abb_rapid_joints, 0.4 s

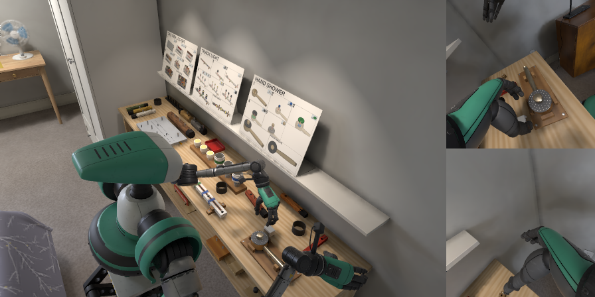R joints -10 62 45 122 44 -73 95, 499 -501 270, 72 25 -64, 34 -94 1, 96, tips 15 -12 123, 21 106 124, 4 106 125, -13 107 122, -28 104 102. L joints 71 0 -48 70 74 -86 -29, 500 -130 129, -17 -2 -99, -6 100 0, 56, tips 15 -11 124, 23 -82 126, 6 -82 126, -10 -41 66, -21 -39 59. Torso joints 214. Base. Camera -129 -751 1096, 46 68 -58, 83 -56 1
T_ROB_R: MoveAbsJ [-9.9,61.5,45.4,122.3,43.7,-72.9,95.3], vmax, fine, tool0;
T_ROB_R: g_MoveTo 96.0;
T_ROB_R: Set_thumb [15.0,-12.1,123.1];
T_ROB_R: Set_index [21.1,105.7,124.2];
T_ROB_R: Set_middle [4.0,106.4,125.3];
T_ROB_R: Set_ring [-12.5,106.8,121.6];
T_ROB_R: Set_little [-28.1,104.4,102.2];
T_ROB_L: MoveAbsJ [71.2,0.2,-48.3,69.8,74.0,-86.1,-28.8], vmax, fine, tool0;
T_ROB_L: g_MoveTo 55.9;
T_ROB_L: Set_thumb [15.4,-11.2,124.5];
T_ROB_L: Set_index [23.3,-82.0,125.8];
T_ROB_L: Set_middle [6.2,-82.3,125.6];
T_ROB_L: Set_ring [-9.7,-40.7,65.6];
T_ROB_L: Set_little [-21.4,-38.8,59.5];
Set_torso [214.3];
Set_base [0.0,0.0,0.0];

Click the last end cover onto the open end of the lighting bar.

T_ROB_R: Set_thumb [14.9,-12.0,123.1];
T_ROB_R: Set_index [21.1,105.6,124.2];
T_ROB_R: Set_middle [3.9,106.3,125.3];
T_ROB_R: Set_ring [-12.6,106.7,121.6];
T_ROB_R: Set_little [-28.1,104.3,102.2];
T_ROB_L: MoveAbsJ [74.7,-1.8,-53.7,56.9,78.4,-80.3,-37.2], vmax, fine, tool0;
T_ROB_L: g_MoveTo 56.2;
T_ROB_L: Set_thumb [15.2,-11.4,124.5];
T_ROB_L: Set_index [23.3,-81.8,125.8];
T_ROB_L: Set_middle [6.2,-82.5,125.6];
T_ROB_L: Set_little [-21.1,-38.9,59.0];
Set_base [0.1,-0.2,0.0];
